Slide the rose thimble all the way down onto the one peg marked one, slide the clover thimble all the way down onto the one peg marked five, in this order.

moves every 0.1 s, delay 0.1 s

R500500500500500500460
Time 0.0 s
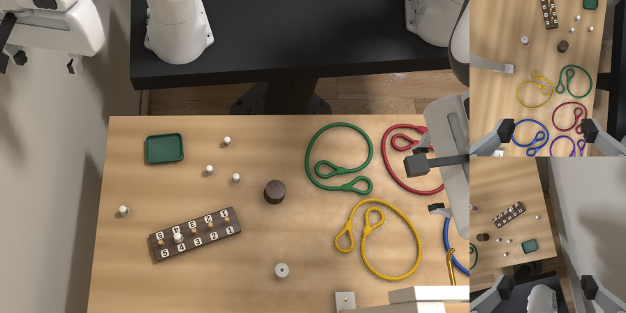C568 R428641344499594467403506521080e448593479 L574657303463593502487493599080e609585419

R503504497500502500460
R507511492499505500460
R513520485499508501500
R518528479498510502467
R522534475498512502500
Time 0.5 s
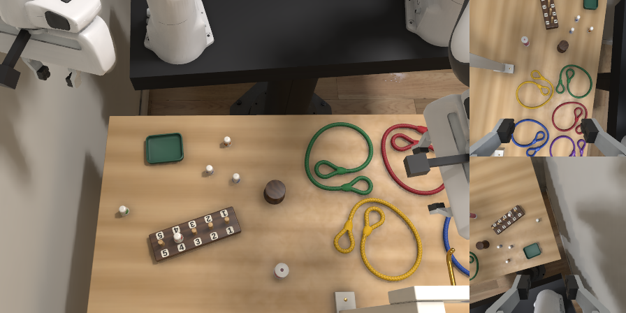C568 R433649338493594466406505533030e451588473 L574657303463593502487493599080e609585419

R523537474498512502500
R523537473497511502500
R524538473497510502500
R524537473497510502500
R524537472498509502500
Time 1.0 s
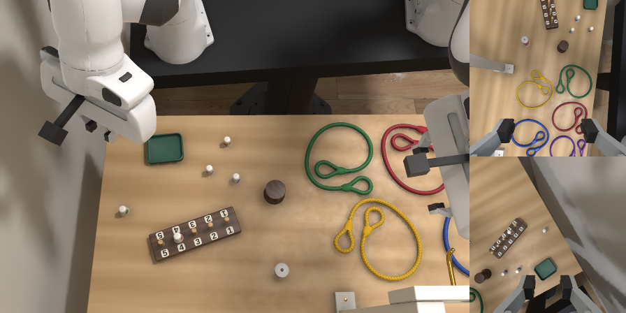C568 R446669323482592466415503553030e458576447 L574657303463593501487493599080e609585419

R523538472498507502500
R523539473498506503500
R524538473497506502500
R524538473497505502500
R523538473498504502500
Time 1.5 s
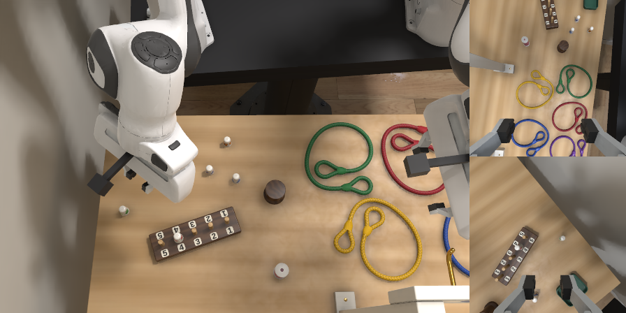C568 R458688310475591466422502563030e463574421 L574657303463593501487493599080e609585419

R523538473498503502500
R522537475498502502500
R521535477498501502500
R517528481498500502500
R511520487
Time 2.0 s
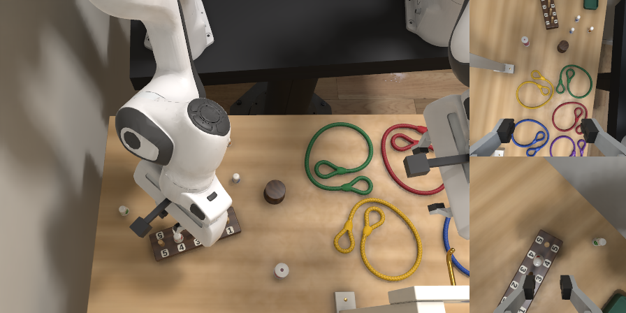C568 R470709296469588465426500567030e463584389 L574657303463593501487493599080e609585419

R505511493
R502504497
L500500500
hold
hold
R498505498
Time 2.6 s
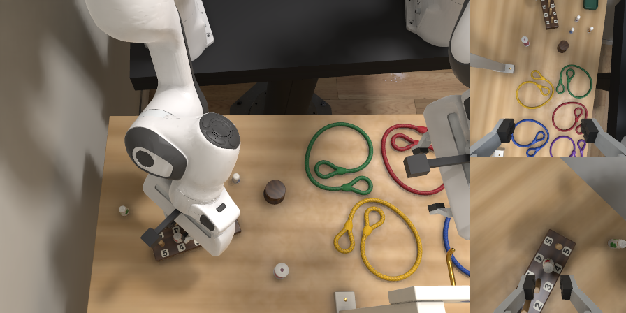C568 R472712294469588464425500566030e463586386 L574657303463593502487493599080e609585419

R496513496
R495519495
R496519496
R499517498
R500515500
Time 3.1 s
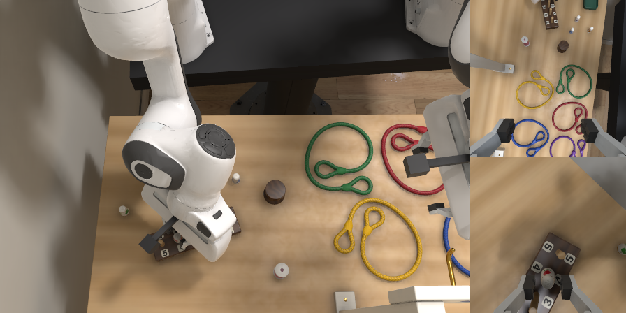C568 R470719292469588464425500567030e463590380 L574657303463593502487493599080e609585419

R500509500
hold
hold
R500500501500500500483
hold
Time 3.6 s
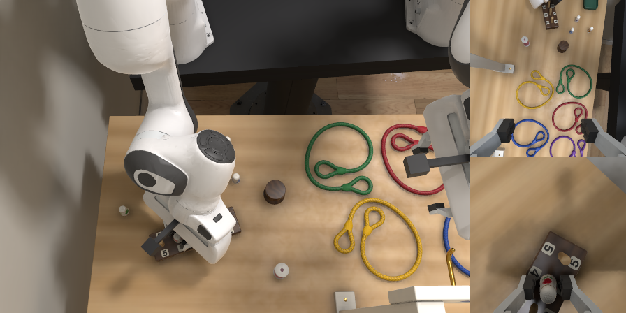C568 R470723292469588464425500567030e463592377 L574657303463593502487493599080e609585419

R500500500
hold
hold
hold
R500494500
R500487500500500500490
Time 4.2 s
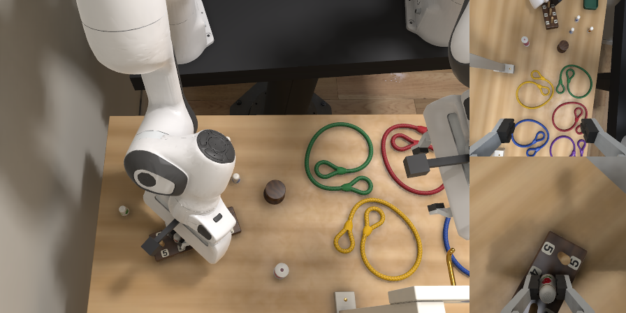C568 R470723292469588464425500567019e463592377 L574657303463593502487493599080e609585419

R500483500
R501483500
R508481503500497501500
R518480506500494501500
R532487510500490500500
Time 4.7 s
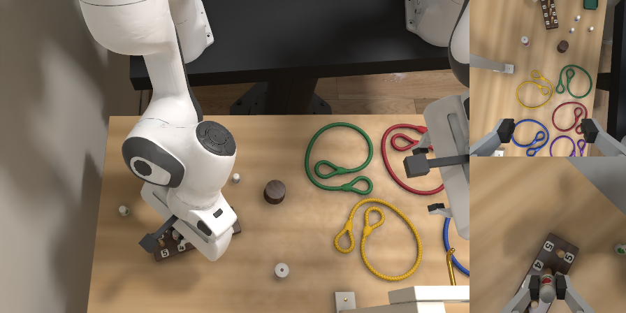C568 R471714293469588464424500565019e463587384 L574657303463593502487493599080e609585419

R542496514501486500500
R545502516500485500500
R541504514500487500500
R528510509500492500500
R514512505
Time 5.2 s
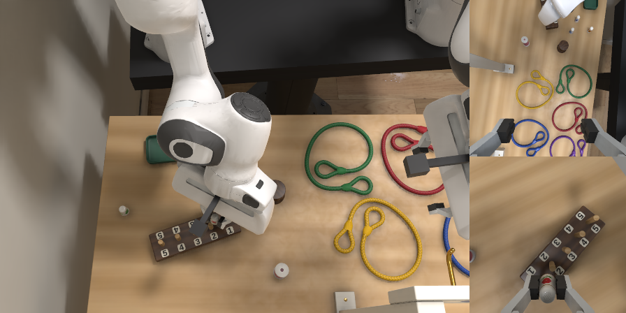C568 R492712300478588457411500546019e468585388 L574657303463593502487493599080e609585419

R504508501500499499500
R501503500
hold
hold
hold
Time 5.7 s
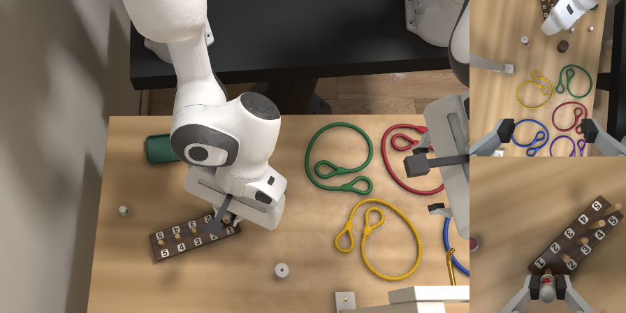C568 R496715301480588457410500543019e469586386 L574657303463593502487493599080e609585419

R500502500
R500505500
R499506500
R499506500
R500506501
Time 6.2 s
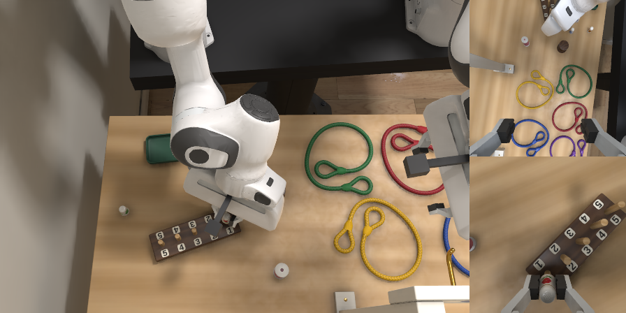C568 R496718301480588457410500543019e469588384 L574657303463593502487493599080e609585419

R501506501
R500505500
R500505499
R500506500
R500506500
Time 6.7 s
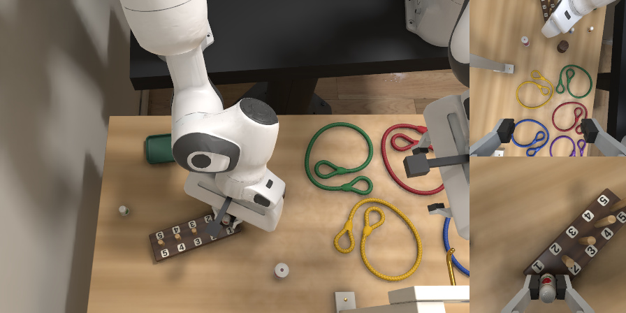C568 R496721301480588457410500543019e470589382 L574657303463593502487493599080e609585419

R500505500
R500505500
R500506500
R500506500
R500500500
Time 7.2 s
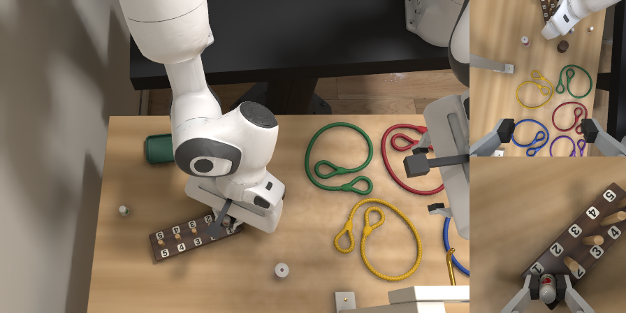C568 R496723301480588456410501543019e470591380 L574657303463593502487493599080e609585419

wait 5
R500500500500500500511
hold
hold
hold
hold
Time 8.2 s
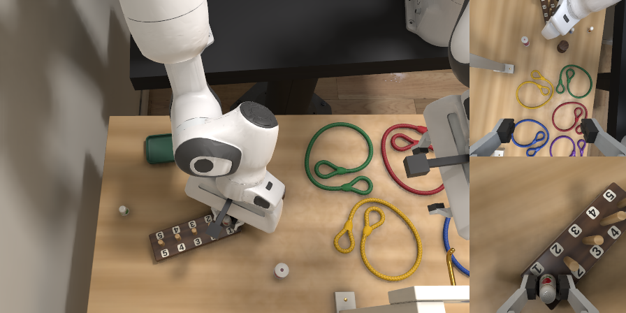C568 R496723301480588457410500543030e470590380 L574657303463593502487493599080e609585419

hold
R500490500
R497480501
R486474502500502500500
R472476504501503500500
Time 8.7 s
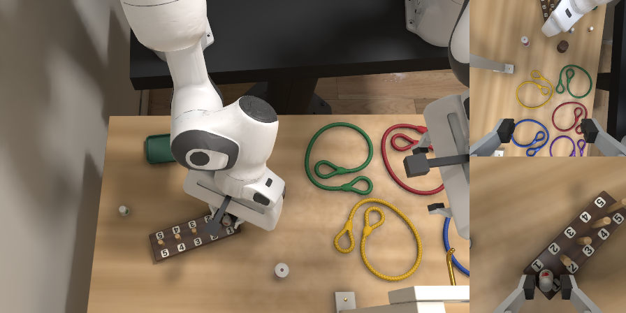C568 R495717301480588457410500543030e469588383 L574657303463593502487493599080e609585419

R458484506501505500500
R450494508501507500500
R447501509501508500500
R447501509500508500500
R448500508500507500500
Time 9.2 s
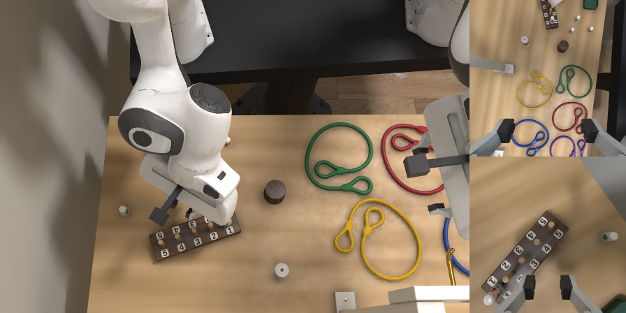C568 R467712306474588460416500554030e461582393 L574657303463593502487493599080e609585419

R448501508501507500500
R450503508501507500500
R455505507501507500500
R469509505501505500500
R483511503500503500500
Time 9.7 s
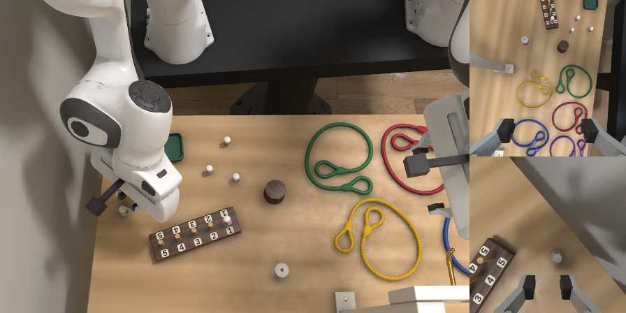C568 R444713309471589465423500563030e456582393 L574657303463593502487493599080e609585419

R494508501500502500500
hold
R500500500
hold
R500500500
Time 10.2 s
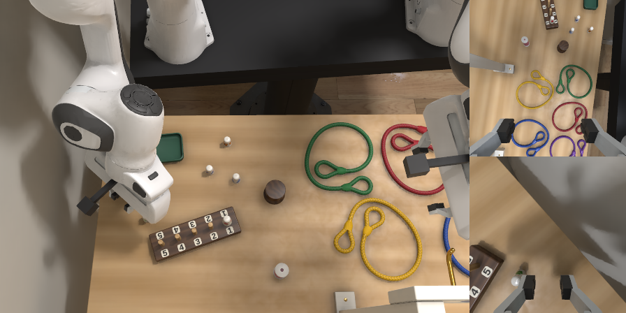C568 R441716310470589465424500565030e454584391 L574657303463593502487493599080e609585419

R504500498500499500500
R513500493500496500500
R520503489500492500500
R523508487500488500500
R519515490500488500500
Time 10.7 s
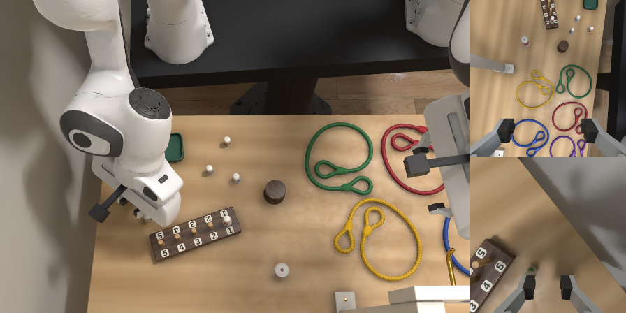C568 R447717307473589463419500558030e455585389 L574657303463593502487493599080e609585419

R510519494500493500500
R502520498
R500518500
R500513501
R500506500500499500500
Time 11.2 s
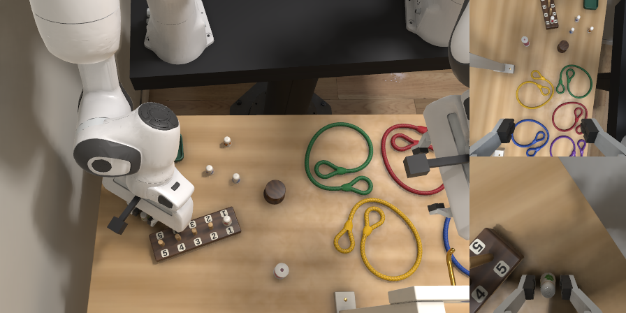C568 R451727304477589461414500551030e454591379 L574657303463593502487493599080e609585419

hold
hold
hold
R502500500500500500483
R503500500
R503500500
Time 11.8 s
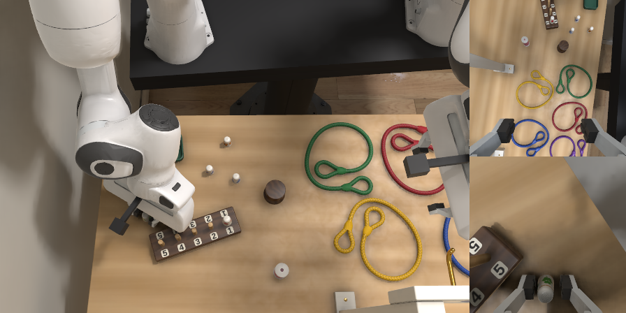C568 R452727304477589461413500550030e454592379 L574657303463593502487493599080e609585419

hold
hold
hold
hold
hold
R500492500500500500490
